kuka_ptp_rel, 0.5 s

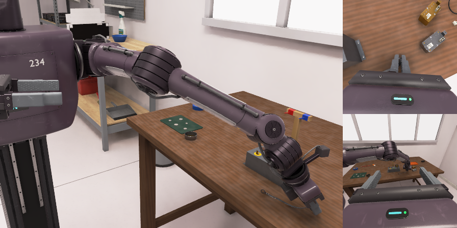R joints 28 26 5 145 -74 1 -99, 368 -5 377, 29 95 -7, 95 -29 10, 110. L joints 97 -3 127 62 23 16 74, 655 535 30, 29 48 -83, 86 -52 0, 7. Torso joints 683. Camera 916 -171 555, -72 58 -38, 63 78 2

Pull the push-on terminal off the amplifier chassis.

R: PTP_REL {A1 0.09, A2 0.00, A3 -0.05, A4 -0.09, A5 -0.01, A6 -0.01, A7 0.00}
L: PTP_REL {A1 -1.82, A2 1.06, A3 0.54, A4 -3.02, A5 -0.73, A6 0.81, A7 0.66}
L: GRIP(0.0)
